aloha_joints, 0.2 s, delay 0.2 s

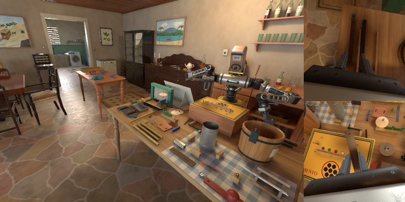R joints 87 53 -55 128 -101 100 57, 422 -183 318, 53 11 -84, 21 -98 0, 23. L joints 61 67 -66 125 -125 109 120, 385 357 134, 16 44 -88, 94 -35 0, 36. Torso joints 384. Base. Camera 1821 175 729, -74 -55 -39, -60 80 2
[1.072, 1.174, -1.151, 2.179, -2.173, 1.905, 2.091, 0.33, 1.516, 0.931, -0.960, 2.229, -1.761, 1.753, 0.987, 0.21, 0.384, 0.000, 0.000, 0.000]

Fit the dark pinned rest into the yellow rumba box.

[1.035, 1.185, -1.155, 2.127, -2.182, 1.898, 2.176, 0.33, 1.517, 0.931, -0.960, 2.229, -1.760, 1.754, 0.987, 0.00, 0.384, 0.000, 0.000, 0.000]
